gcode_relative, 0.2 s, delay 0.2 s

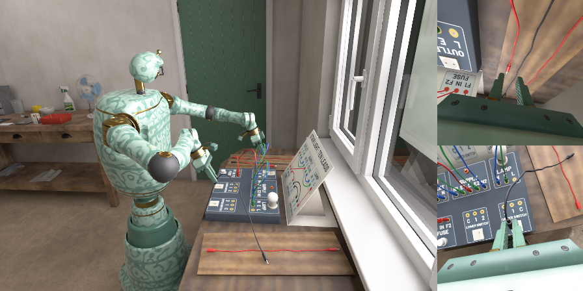R 409 -141 167, 46 -1 -89, 0 -100 1, 11. L 607 293 107, 38 5 -92, -2 100 4, 26. Base. Camera 622 -1115 717, -17 91 -37, 98 16 -7

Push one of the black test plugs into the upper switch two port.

T1 G91 G1 X23.5 Y-5.4 Z-28.6 A-0.3 B-7.7 C0.0 S0.0
T2 G91 G1 X5.0 Y1.4 Z-5.4 A-0.1 B0.0 C0.3 S25.7
